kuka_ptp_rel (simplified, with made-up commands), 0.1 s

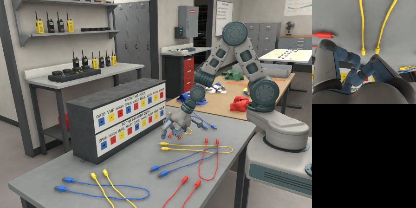R joints 43 -63 22 137 -3 -10 -51, 554 45 49, 46 23 -86, 23 90 37, 34, tips 0 -25 127, -23 0 99, 0 28 157, -28 0 158. Torso joints 585. Base. Camera -8 963 571, 54 -78 -31, -83 -56 -2

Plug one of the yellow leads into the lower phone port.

PTP_REL {A1 0.05, A2 0.23, A3 1.93, A4 -0.43, A5 -0.33, A6 -1.44, A7 -0.63}
GRIP(34.0)
